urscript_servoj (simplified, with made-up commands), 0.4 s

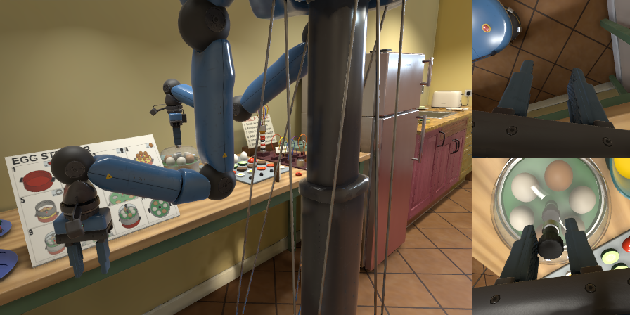R joints -24 46 66 0 -112 139, 625 24 209, 0 0 -100, 91 -42 0, 33. L joints 82 -7 121 0 -114 -112, 121 514 82, 0 1 -100, 50 86 1, 41. Torso joints 787. Base. Camera -503 612 446, 75 -61 -25, -64 -77 -5
right: servoj([-0.4138, 0.8074, 1.1480, 0.0032, -1.9589, 2.4225])
right: rq_move(165)
left: servoj([1.4373, -0.1144, 2.1141, 0.0027, -1.9920, -1.9626])
left: rq_move(143)
set_torso([0.787])
set_base([0.000, 0.000, 0.0000])

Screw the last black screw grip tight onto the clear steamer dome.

right: servoj([-0.4155, 0.8090, 1.1459, -0.0016, -1.9595, 1.5318])
